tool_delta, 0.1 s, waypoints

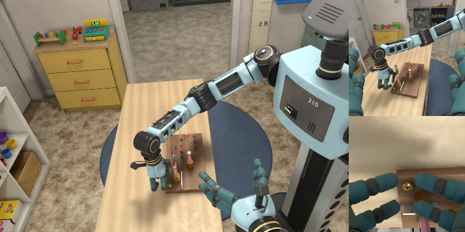R -121 892 645, 13 99 -1, 4 0 100, 15, tips 19 -16 109, 19 16 109, -19 16 109, -19 -16 109. L 82 536 395, -28 10 96, 96 8 27, 112, tips 19 66 131, 19 -66 131, -19 -66 131, -19 66 131. Base. Camera 943, -6 66 75, 100 9 0

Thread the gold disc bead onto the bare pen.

R500500500500500500499t500500500i500500500m500500500r500500500 L500499501500500500500 B500500500
